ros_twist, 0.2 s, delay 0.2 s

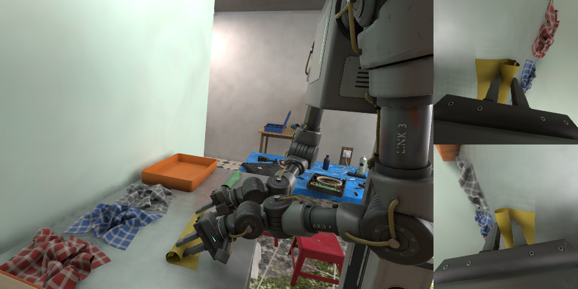R 427 -50 26, 82 6 -57, -57 -4 -82, 24. L 413 137 26, 82 6 -57, 57 5 82, 23. Base. Camera 201 670 452, 25 -94 -21, -96 -27 8

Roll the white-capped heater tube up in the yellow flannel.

right_twist: {linear: {x: 0.000, y: 0.000, z: 0.000}, angular: {x: 0.00, y: 0.00, z: 0.00}}
right_gripper: {position: 0.021}
left_twist: {linear: {x: 0.002, y: 0.000, z: 0.010}, angular: {x: 0.00, y: 0.00, z: 0.00}}
left_gripper: {position: 0.038}
cmd_vel: {linear: {x: 0.000, y: 0.000}, angular: {z: 0.00}}
